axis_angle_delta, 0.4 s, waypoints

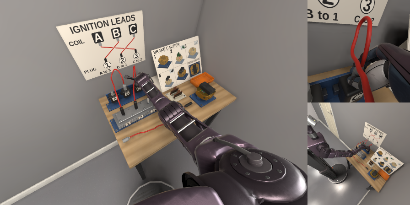R 727 -168 125, 38 28 -88, 77 -62 14, 8, tips 17 28 104, 21 45 104, 7 52 104, -8 36 47, -18 35 42. Base. Head -23 51. Camera 119 -31 675, 57 -25 -78, -40 -92 0

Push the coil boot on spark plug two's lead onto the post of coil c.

position: -0.1 -0.1 0.1; rotation: 0.01 0.99 -0.15 0.5; gripper: 0.0; thumb: -0.2 1.2 -0.6; index: -0.2 0.0 -0.1; middle: -0.3 -0.3 -0.2; ring: 0.0 -0.1 0.2; little: 0.0 -0.1 0.3
base: 0.0 0.0 0.0
head: 0.1 -0.1
